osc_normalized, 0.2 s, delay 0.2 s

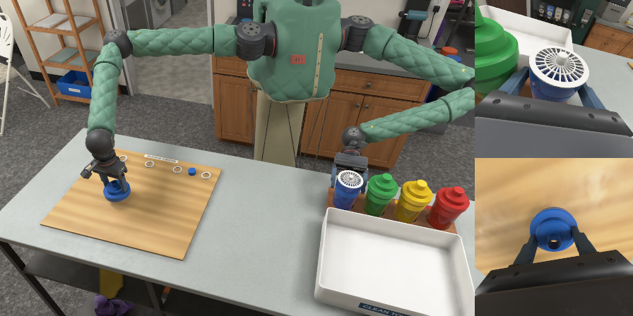R 538 -835 78, 0 0 -100, -50 -87 0, 66. L 720 -20 117, 85 -40 -34, -42 -91 0, 92. Base. Camera 1441 -554 987, -73 14 -67, 18 98 1

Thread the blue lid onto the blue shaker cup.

[0.060, 0.250, 0.140, -0.003, -0.002, 0.097, -0.01, 0.000, 0.002, 0.000, 0.000, 0.000, 0.000, -0.68, 0.000, 0.000, 0.000]
